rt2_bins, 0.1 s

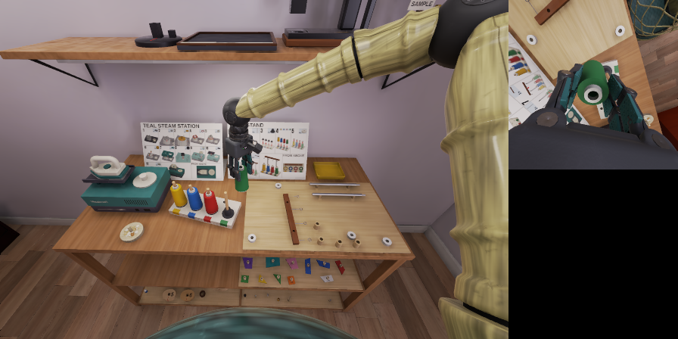R 675 89 258, -2 -1 -100, -74 68 1, 45. Base. Camera 134 6 743, 75 5 -66, 6 -100 0

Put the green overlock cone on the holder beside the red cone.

0 129 134 129 128 128 128 181 128 128 128
